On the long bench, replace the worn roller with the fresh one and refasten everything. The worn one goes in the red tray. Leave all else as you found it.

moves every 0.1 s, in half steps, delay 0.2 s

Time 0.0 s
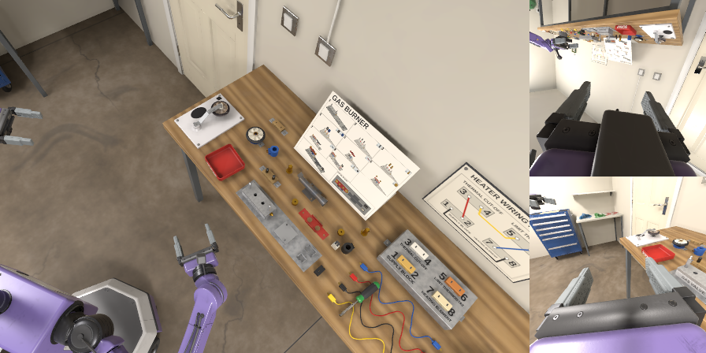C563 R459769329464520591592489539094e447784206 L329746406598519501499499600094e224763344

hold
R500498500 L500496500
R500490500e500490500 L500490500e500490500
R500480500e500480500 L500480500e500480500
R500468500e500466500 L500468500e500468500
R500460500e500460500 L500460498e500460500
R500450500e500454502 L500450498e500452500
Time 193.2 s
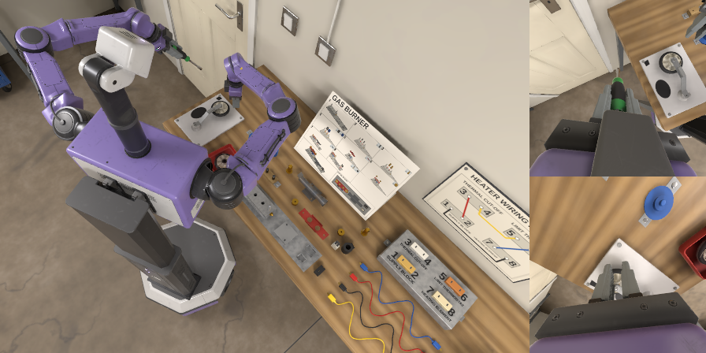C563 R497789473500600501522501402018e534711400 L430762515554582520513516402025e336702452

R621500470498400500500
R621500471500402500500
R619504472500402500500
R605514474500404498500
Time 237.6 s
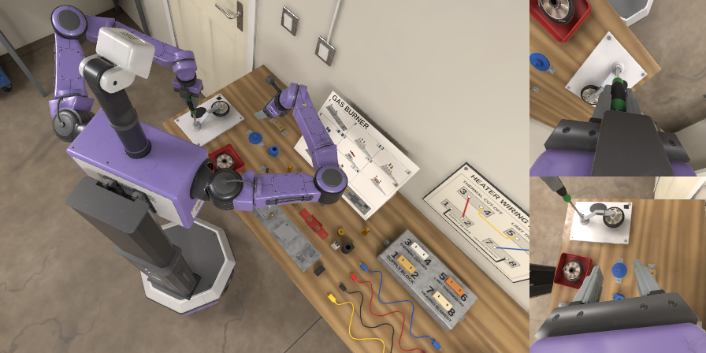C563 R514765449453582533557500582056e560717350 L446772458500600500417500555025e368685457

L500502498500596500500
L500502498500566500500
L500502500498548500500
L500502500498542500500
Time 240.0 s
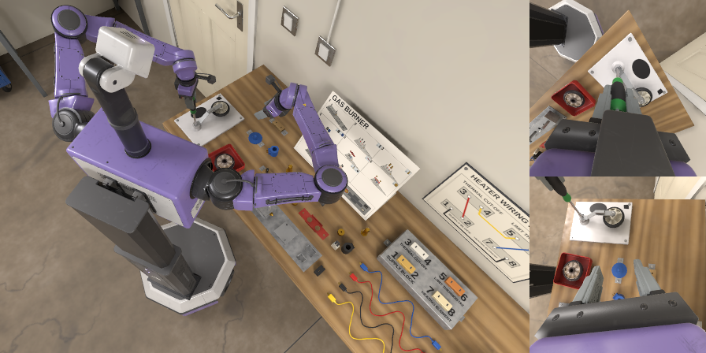C563 R514765449453582533557500582056e560717350 L446772458500600500514500599025e368685457

hold
hold
hold
L500490500
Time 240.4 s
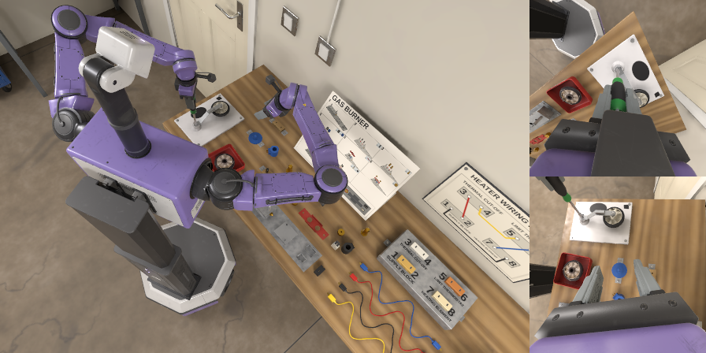C563 R514765449453582533557500582056e560717350 L446772458500600500507500600025e368685457

L500480500500498500500
L500460498500492500500
L502446500500484498500
L510434500497474496500
L521432505492470491500
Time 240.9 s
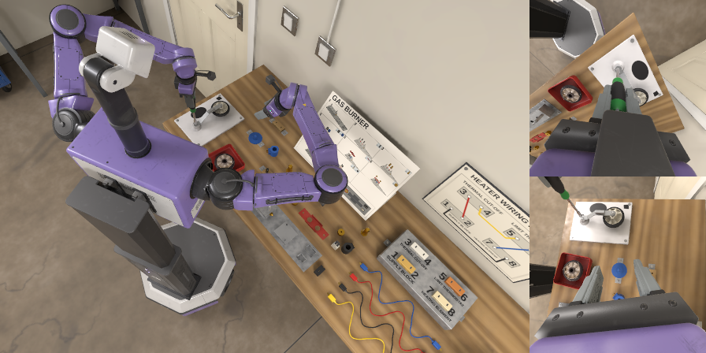C563 R514765449453582533557500582056e560717350 L446766458500600499502501600025e367682455

L528448509485468482500
L533470515477466473500
L538488518472466468500
L541496517470466468500
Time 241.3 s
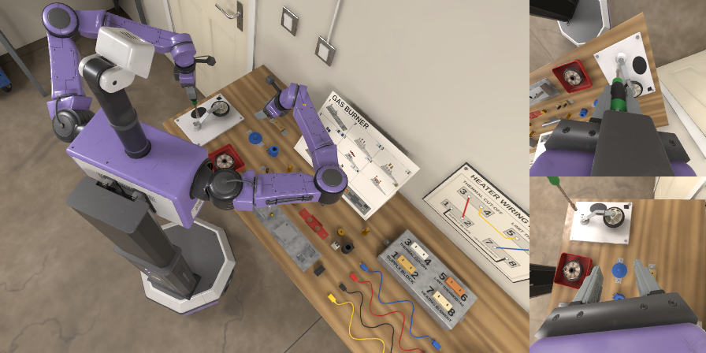C563 R514765449453582533557500582056e560717350 L450756459508599494484508598025e363683455

L545500517468468469500
L547504516467468471500
L549508516465470473500
L551510514463470474500
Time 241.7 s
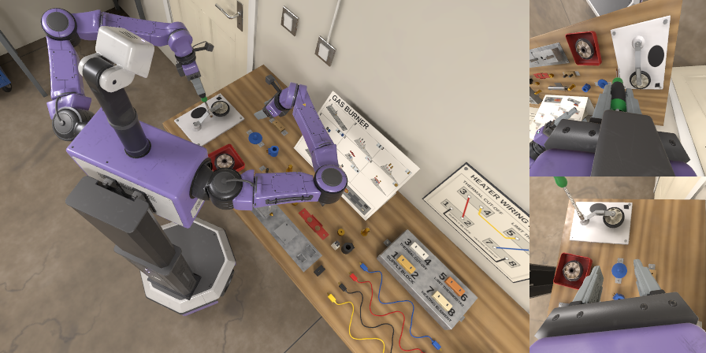C563 R514765449453582533557500582056e560717350 L458755463531593478467532589025e360692459

L553514513461472474500
L553516511461472474500
L555518511460474476500
L558520508458476477500
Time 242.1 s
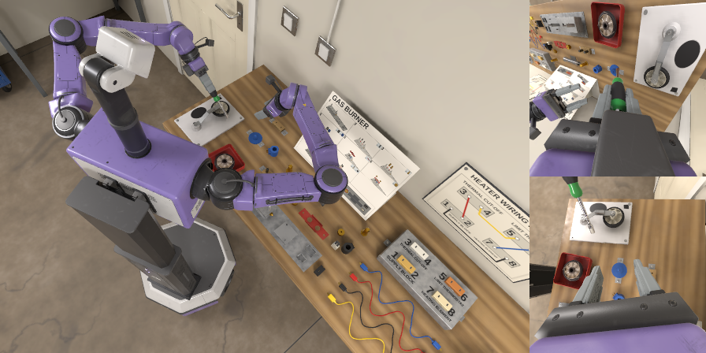C563 R514765449453582533557500582056e560717350 L468757465550579465459558571025e360703463

L562524508456478477500
R498500502 L562526506456480479500
R484498511 L558526504458482481500
R465496522 L551522502465486484500
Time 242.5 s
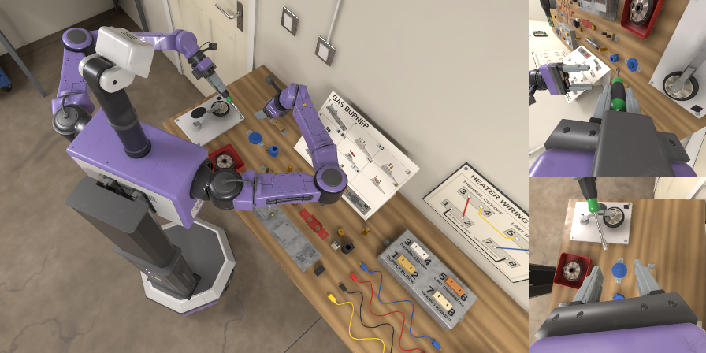C563 R514765449453582533557500582056e560717350 L479761467566559454460580545025e365717465

R442492538 L533514501478492488500
R425490549
R420492552
R425496549
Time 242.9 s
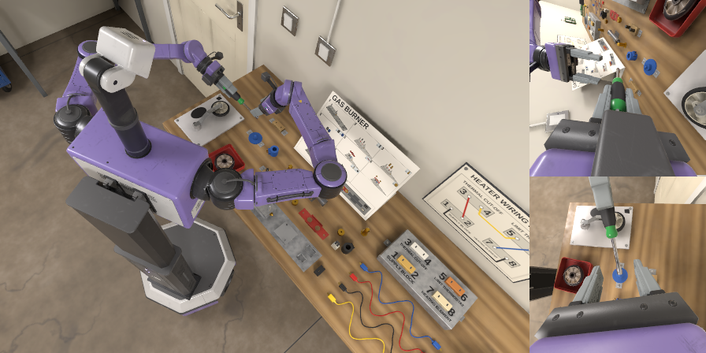C563 R505764456453582532557500582056e559716359 L487765468575542449465591524025e369725465

R442508538 L500500498
R458520529
R471530519
R480528514500500500460
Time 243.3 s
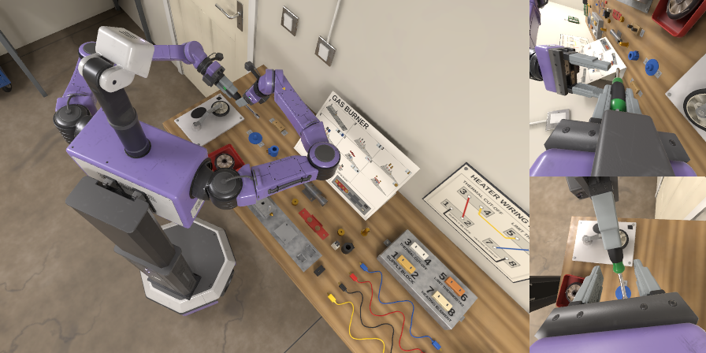C563 R493765464453582532557500582056e555716371 L487765468575542449465591524025e369726465

R489518506500500500460
R494508503502500500468
hold
hold
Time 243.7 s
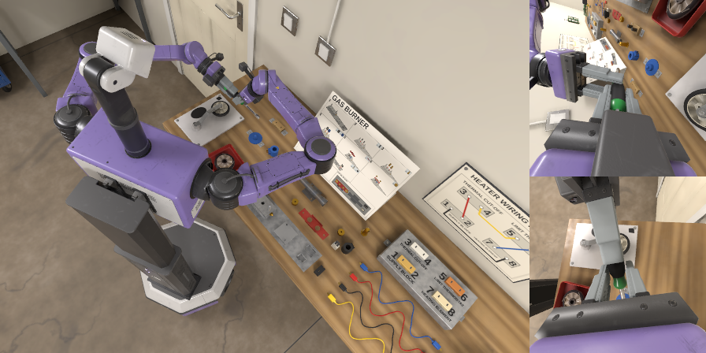C563 R490769466453582532557500582028e554717374 L487765468575543449465590525025e369725465

R500502498500500500500
hold
hold
L500500500500500500500
hold
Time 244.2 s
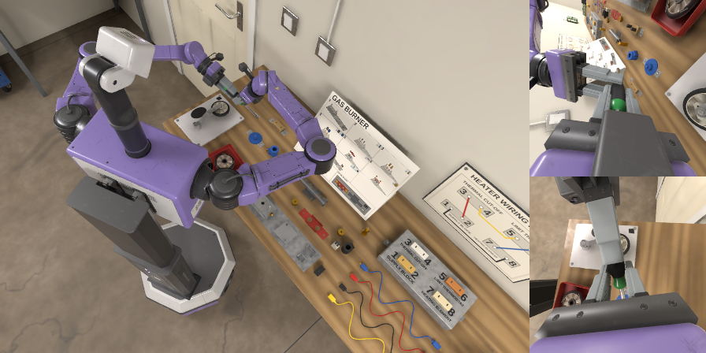C563 R490769466453582533557500582028e554717374 L487765468575543450465590525025e369725465

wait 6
L500500500500500500521
hold
hold
hold
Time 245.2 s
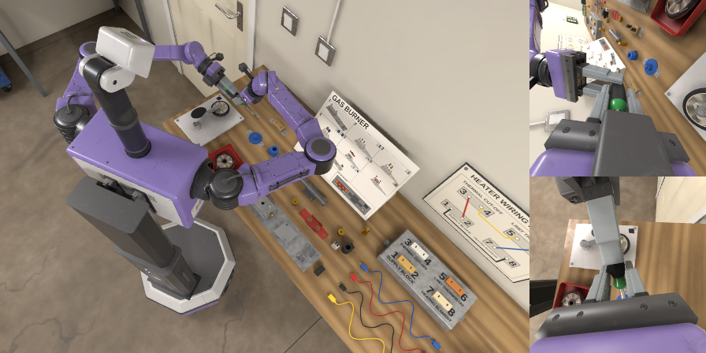C563 R490770466453582532557500582028e554717374 L487765468575543449465590525046e369725465

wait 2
L496496501
L482486511498500500500
L462474525
L436462541
L423460549502500498514
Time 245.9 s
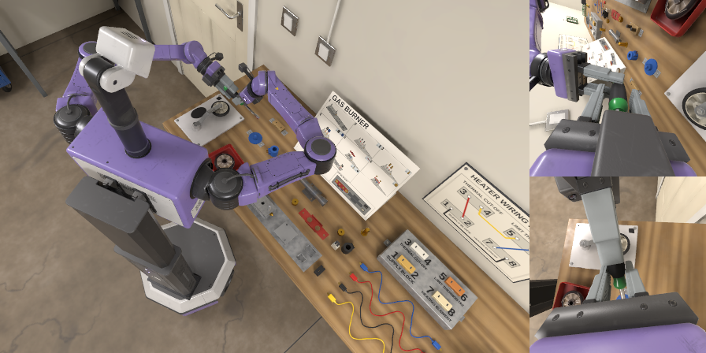C563 R490769466453582532557500582028e554717374 L485764469575543449465590524046e367724465

L429472548510504498500
L445488538518510497500
L462500527528516497500
L473508521532518497500
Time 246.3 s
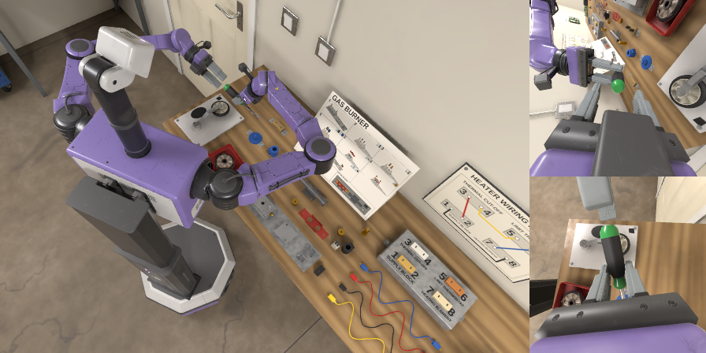C563 R490769466453582532557500582028e554717374 L471758479574545450467589530060e359721464

L477510518536520496500
L477514518535520494500
L477514518537520494500
L477516518535520494500
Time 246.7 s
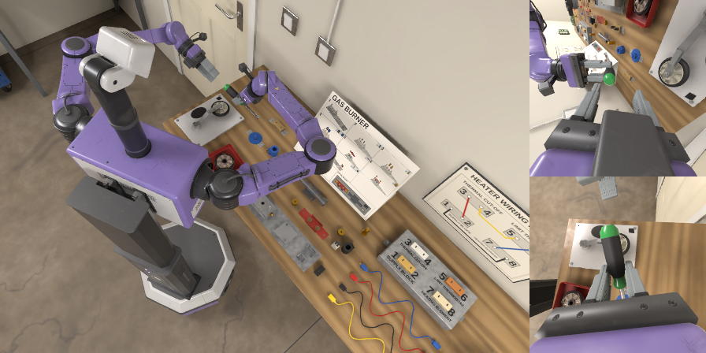C563 R490769466453582532557500582028e554717374 L466759483570553452475581553060e358719464

L477514520536520496500
L477516520536518496500
L477514520538518496500
L477516520537520494500
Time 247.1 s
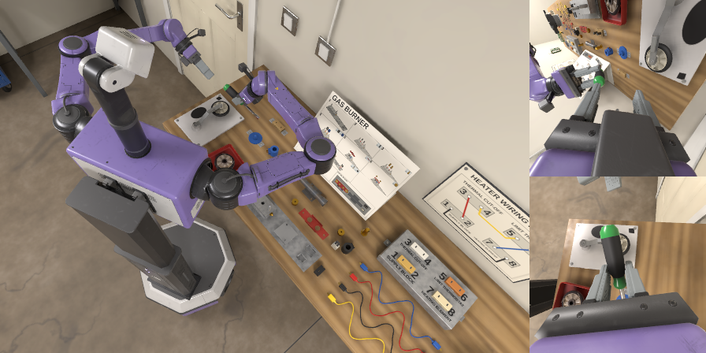C563 R490769466453582532557500582028e554717374 L462762487566562457486566573060e356718464

L477516520535520494500
L477516520535518494500
L479514520536518496500
L479514520536518496500
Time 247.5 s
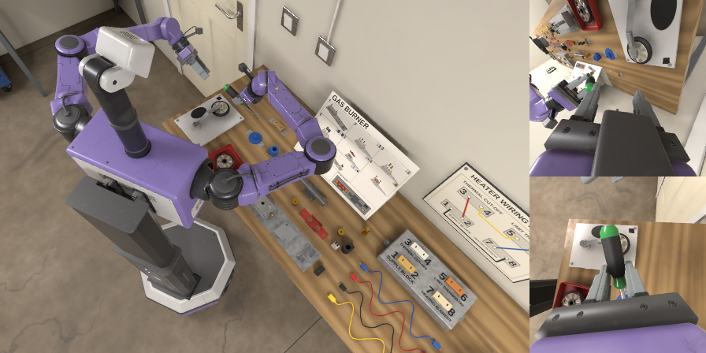C563 R490769466453582532557500582028e554717374 L457766490564568465498547588060e353718463

L477514522536520496500
L477514522535520494500
L479512522537520494500
L479512522535518494500
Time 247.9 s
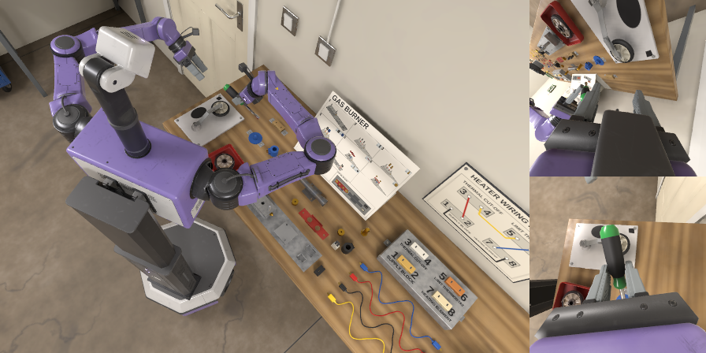C563 R490769466453582532557500582028e554717374 L453768495562574474512525596060e350717462

L481512519534516496500
L482510515528514497500
L489506510518510497500
hold
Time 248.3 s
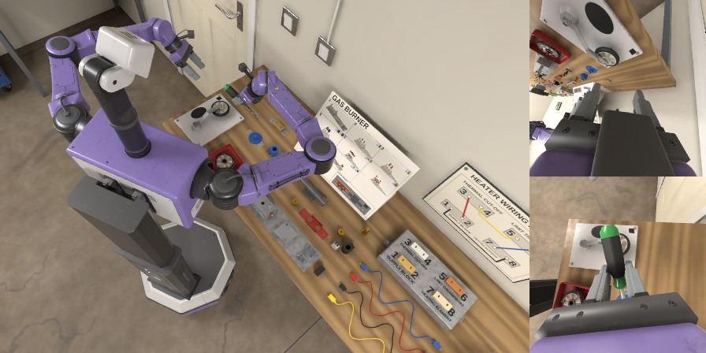C563 R490769466453582532557500582028e554717374 L450770498562576482522505598060e347717460

hold
hold
hold
R502498500
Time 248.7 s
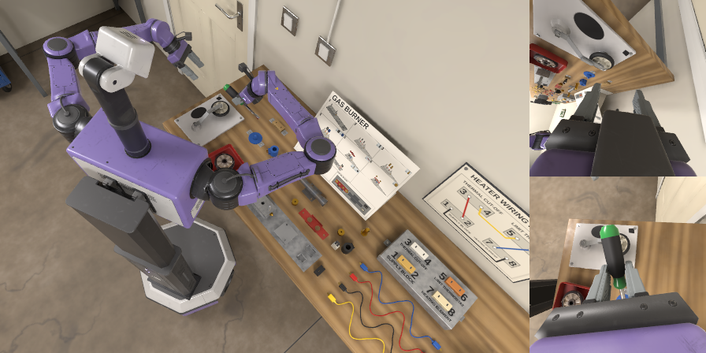C563 R490769466453582532557500582028e554717374 L449771499563576484525499597060e346718460

R516498499500502500500
R540498497500506498500
R572498494497510496500
R601496487497516496500e517504455
R630496478495520497500e520506438
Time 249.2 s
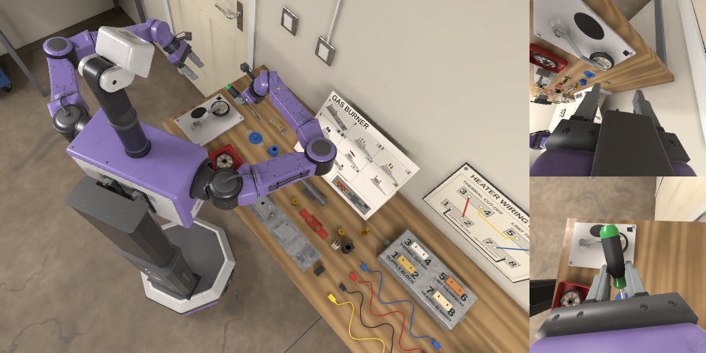C563 R497769465455583534559500581028e556717370 L449771499563576484525499597060e346718460

R656494466495524495500e521506421
R678492448493528493500e519502408
R692490425492532491500
R702490401490536491500
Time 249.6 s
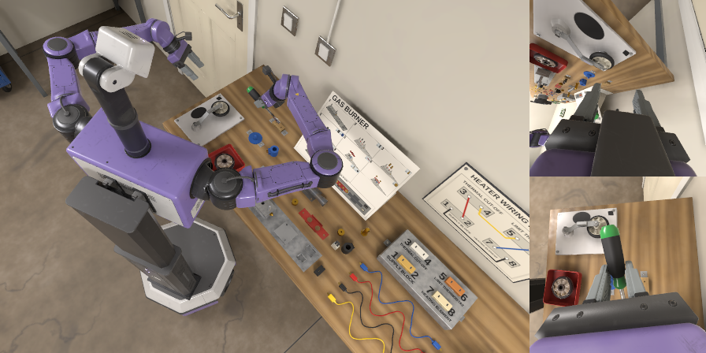C563 R525768459463585537571500571028e559718356 L449771499563576484525499597060e346718460

R704488374488538492500
R701490346488542492500
R691492322487546492500
R677494300485552492500
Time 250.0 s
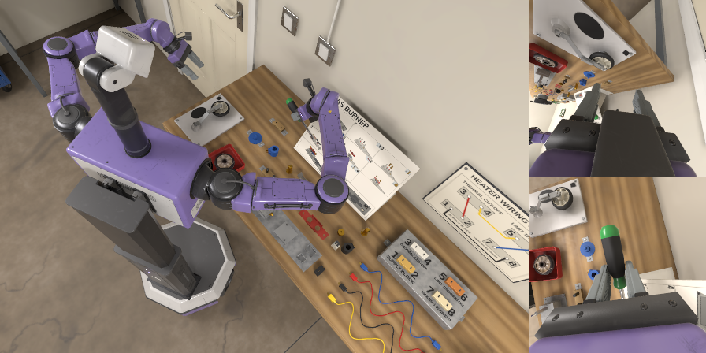C563 R563766437477589539586500551028e559718333 L449771499563576484525499597060e346718460

R664494280483558495500
R648494262483564497500
R631496245484572499500
R609498230484580499500
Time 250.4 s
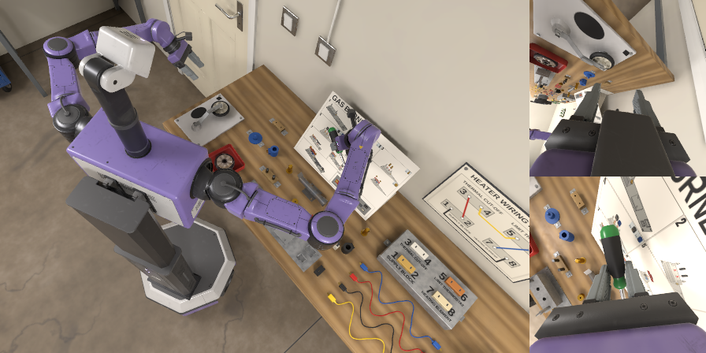C563 R595765397494593536599500517028e550722308 L449771499563576484525499597060e346718460

R581502221482584501500e415528407
R550504222482582503500e413524419
R521508239485578507500e416520433
R495510264487570506500e417514443
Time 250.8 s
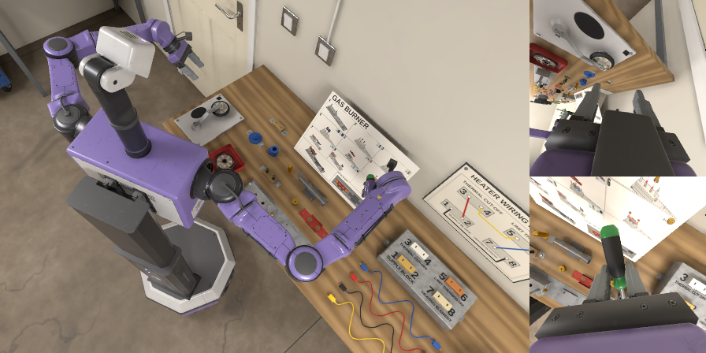C563 R610765352508596528596500471028e534727290 L449771499563576484525499597060e346718460

R478512295489562506500e426516456
R467512327491552506500e431514465
R465510364495542505500e445512475
R469508400497532505500
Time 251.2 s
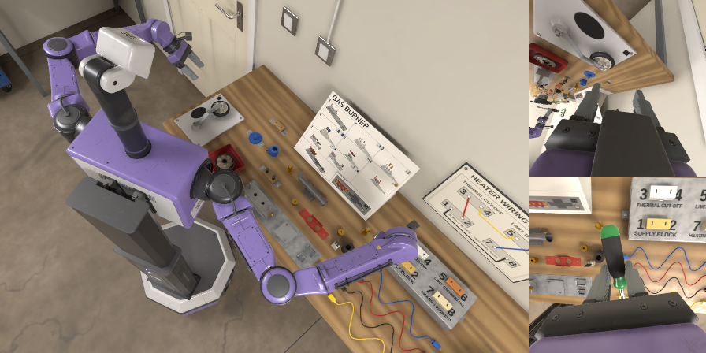C563 R609768308514598516574500433028e520730281 L449771499563576484525499597060e346718460

R477504437496522503500
R488502467
hold
hold
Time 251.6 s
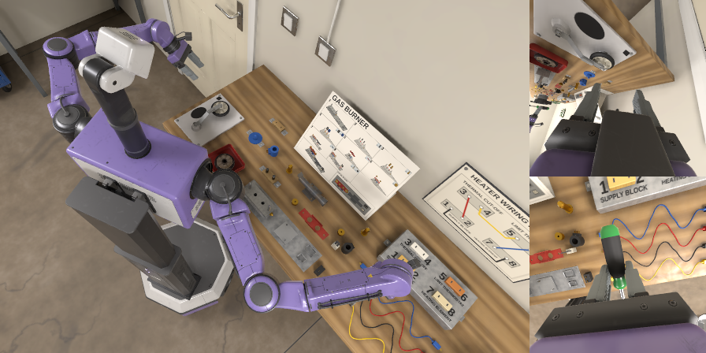C563 R603769291514598511560500420028e513731278 L449771499563576484525499597060e346718460

hold
R504518499
R508542497
R515572495
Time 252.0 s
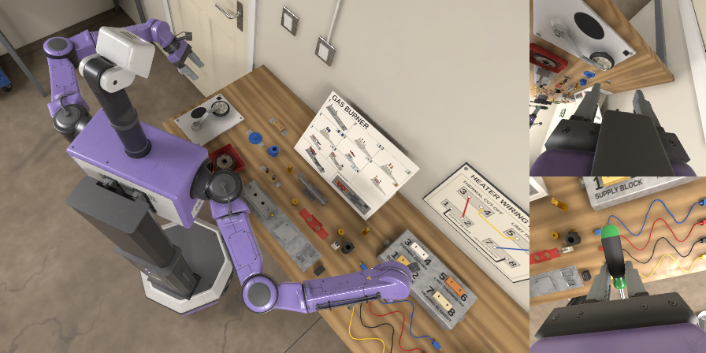C563 R603770290514599510559500420028e513731278 L449771499563576484525499597060e346718460

R519592493
R517596493
R513590494
R508578497
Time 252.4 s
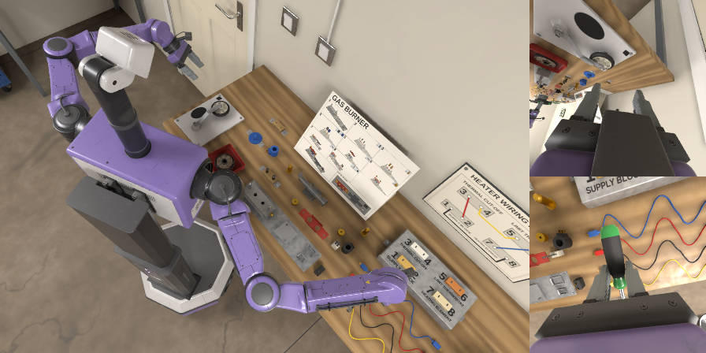C563 R607786289514599510560500420028e515738280 L449771499563576484525499597060e346718460

R504568497
R502564498
R500562498
R500558500
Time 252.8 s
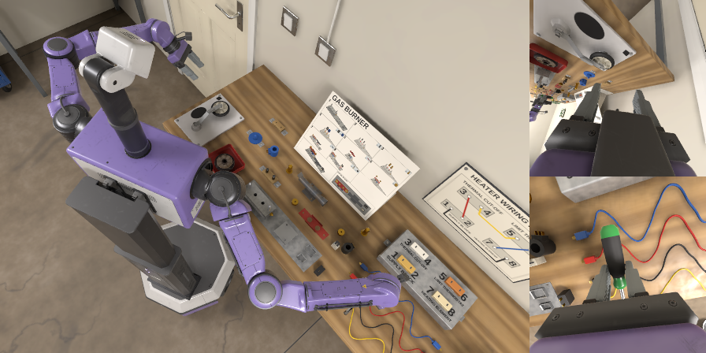C563 R608802288514599510560500420028e516744283 L449771499563576484525499597060e346718460

R500548500
R498528500
R498510500
hold
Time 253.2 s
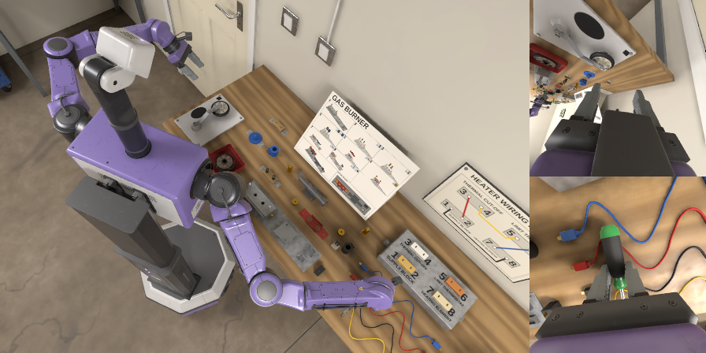C563 R608810288514598510559500420028e517748285 L449771499563576484525499597060e346718460

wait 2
R500500500
R500504500
R500508500
R500510500
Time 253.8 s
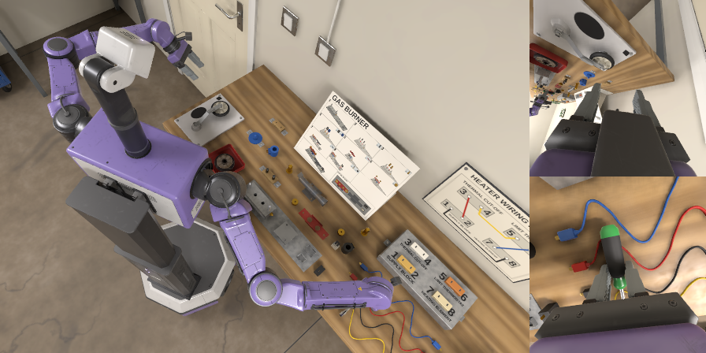C563 R608810288514598510559500420028e516749285 L449771499563576484525499597060e346718460

R500510500
hold
R500500500
hold
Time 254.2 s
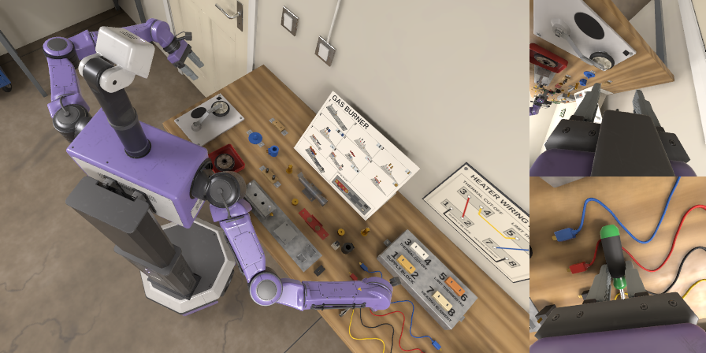C563 R608811288514598510560500420028e517749285 L449771499563576484525499597060e346718460

hold
hold
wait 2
R500500500500500500518
hold
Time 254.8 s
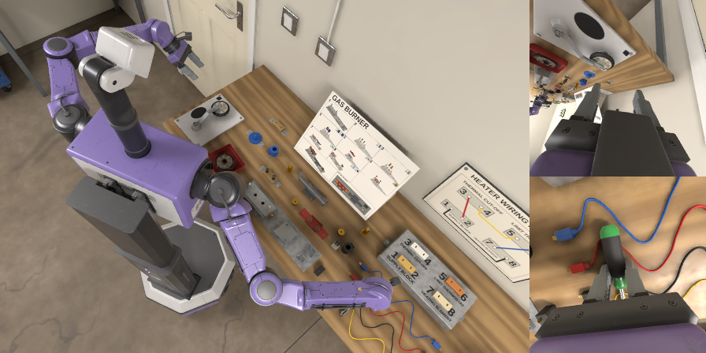C563 R608811288514598510559500420028e517749285 L449771499563576484525499597060e346718460

hold
hold
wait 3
R500486500
R500468500500500500514
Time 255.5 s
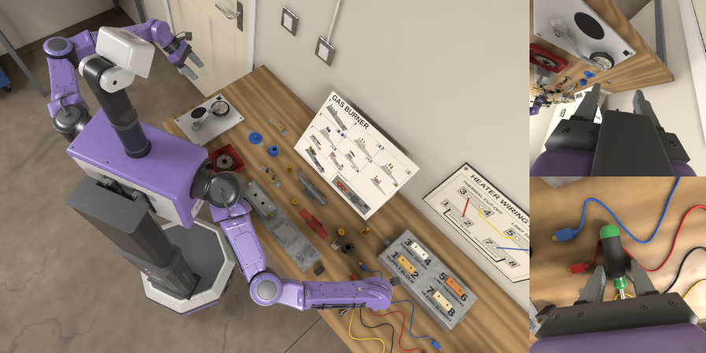C563 R608811288514598510560500420046e517749285 L449771499563576484525499597060e346718460

R500448500
R500436500
R498420498
R498406498
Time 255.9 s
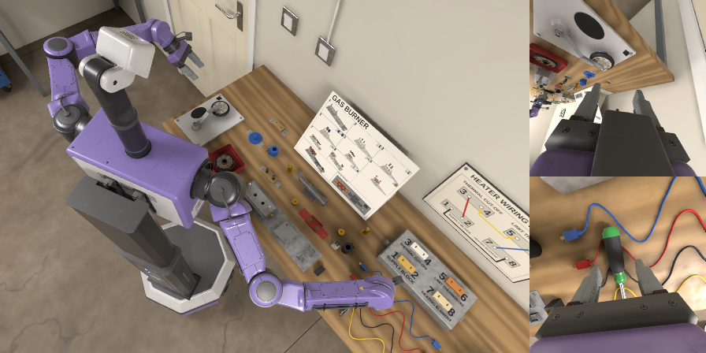C563 R608801288514598510559500420060e516745283 L449771499563576484525499597060e346718460

R498396498
R498392498
R498406498
R498426498
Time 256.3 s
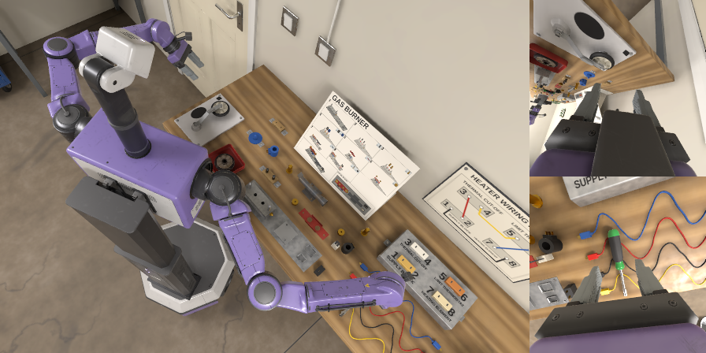C563 R607782288514598510560500420060e516736280 L449771499563576484525499597060e346718460

R500456500
hold
R500496500
hold
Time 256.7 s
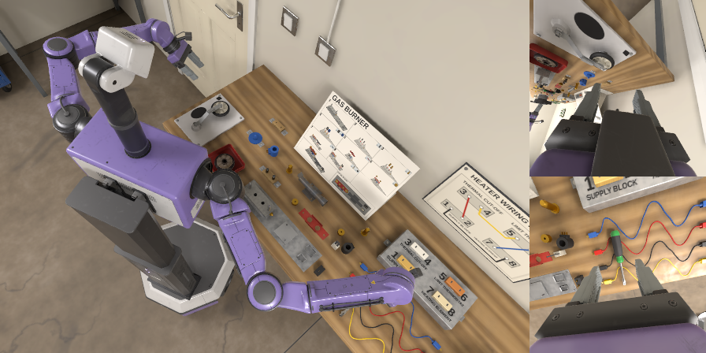C563 R607774288514598510560500420060e516731279 L449771499563576484525499597060e346718460

hold
hold
hold
hold
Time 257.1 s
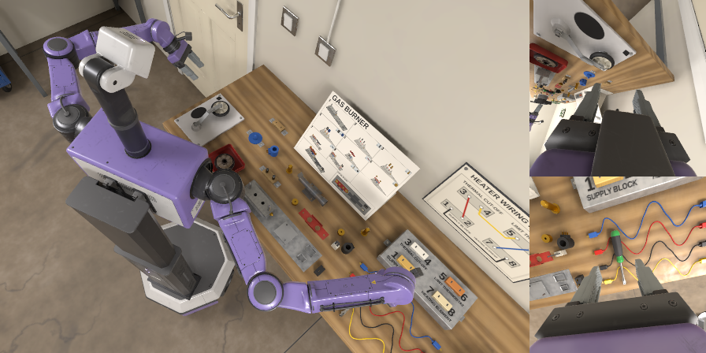C563 R607774288514598510560500420060e516731279 L449771499563576484525499597060e346718460

hold
hold
R500500500
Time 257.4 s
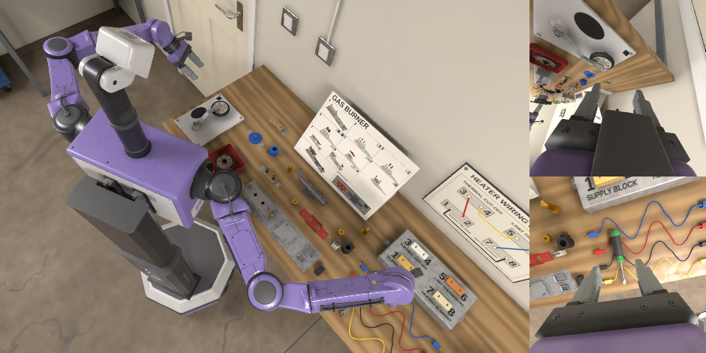C563 R607774288514598510560500420060e516731279 L449771499563576484525499597060e346718460

done
